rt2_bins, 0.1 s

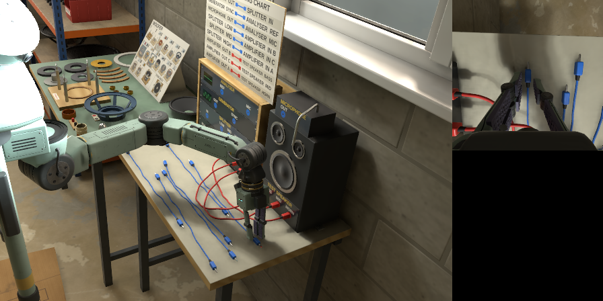R 732 -297 29, 0 -24 -97, -100 -1 0, 21. Base. Camera 69 -1115 954, 47 71 -52, 86 -51 7

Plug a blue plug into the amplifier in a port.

0 128 128 128 128 128 128 210 128 128 128
